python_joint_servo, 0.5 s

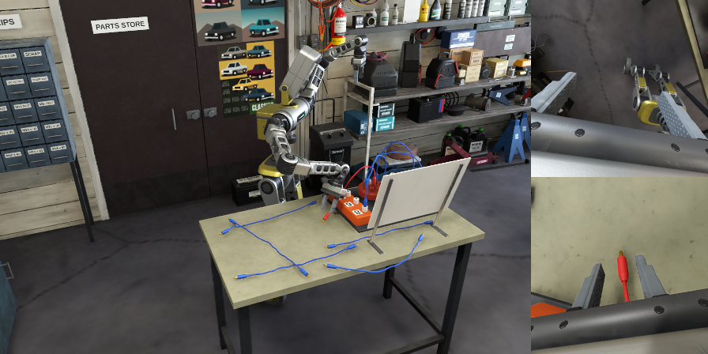R joints 69 57 -90 103 64 -103 -22, 383 -363 62, -17 -46 -87, -94 34 1, 43. L joints -4 133 34 84 135 -115 19, 326 360 520, 0 0 -100, 0 -100 0, 110. Torso joints 479. Base. Camera 904 -2089 1151, -39 80 -45, 91 42 -4
right.servo_j([1.207, 0.989, -1.568, 1.792, 1.115, -1.806, -0.389])
right.gripper.move(0.043)
left.servo_j([-0.063, 2.328, 0.590, 1.462, 2.360, -2.008, 0.339])
left.gripper.move(0.110)
torso.move(0.479)
base.move(0.000, 0.000, 0.000)

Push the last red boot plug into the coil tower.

right.servo_j([1.121, 1.076, -1.529, 1.781, 1.141, -1.577, -0.421])
right.gripper.move(0.025)
